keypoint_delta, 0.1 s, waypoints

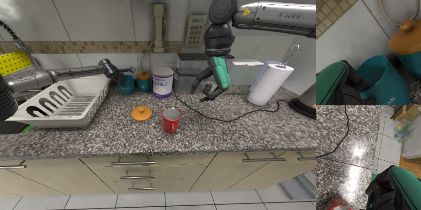R 143 206 308, -47 88 12, 80 48 -36, 18, tips 15 24 124, 15 70 125, 7 44 74, -10 40 66, -21 39 59. L -226 322 616, -4 95 30, 15 30 -94, 0, tips 15 -39 123, 17 -51 125, 7 -45 63, -10 -43 56, -22 -42 51. Camera 1307, 0 63 77, 100 0 0

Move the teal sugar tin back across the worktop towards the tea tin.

R500500500497498501504502497t500500500i500500500m500499499r500500500l500500500 L500503499501501496500498505t504478490i505523488m500500500r500501500l500500500
